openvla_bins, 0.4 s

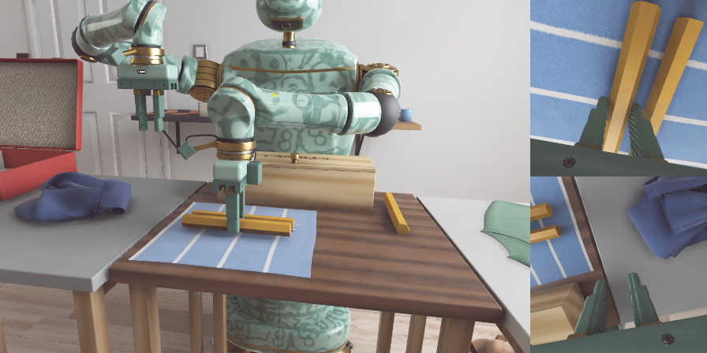R -239 -108 755, -2 97 25, -98 -6 17, 24. L -53 83 653, -1 97 26, 18 -25 95, 24. Base. Camera 272, 2 -97 -26

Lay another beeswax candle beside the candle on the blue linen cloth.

128 128 128 128 128 128 55 128 132 129 128 128 128 37 128 128 128
